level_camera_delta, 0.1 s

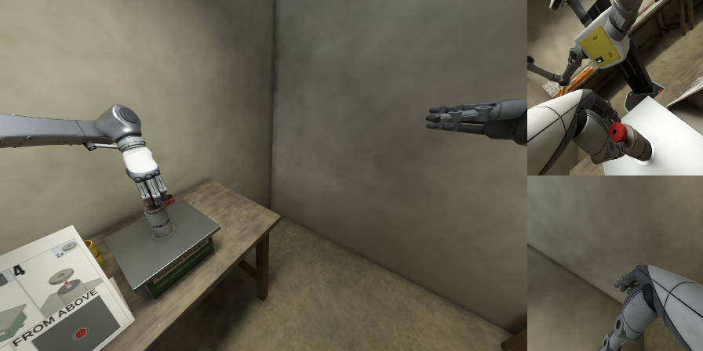R 376 73 394, -78 11 61, 62 13 77, 104, tips 9 -10 133, 25 112 135, 7 113 135, -11 113 131. L -334 318 417, 2 100 0, -71 1 71, 33, tips 15 -27 134, 25 -76 136, 7 -78 136, -11 -72 131. Base. Camera 1303, 0 50 87, 100 0 0

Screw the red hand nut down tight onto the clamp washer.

R501501501 L501501500500555500485t501481495i499514497m500509498r500502500 B500500500
